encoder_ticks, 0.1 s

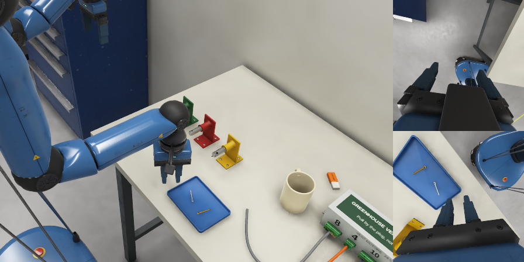R joints 5 -4 98 0 -94 -62, 410 -242 64, 0 0 -100, -85 53 0, 26. L joints 13 18 97 0 -115 -13, 517 315 207, 0 0 -100, 0 -100 0, 94. Torso joints 801. Base. Camera -35 -777 900, 51 52 -69, 76 -65 7
2101,2004,3164,2050,974,1338,26,2194,2248,3155,2048,740,1902,94,801,0,0,2048

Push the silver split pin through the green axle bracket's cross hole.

2108,2006,3160,2050,975,1332,26,2194,2248,3155,2048,740,1902,94,801,0,0,2048
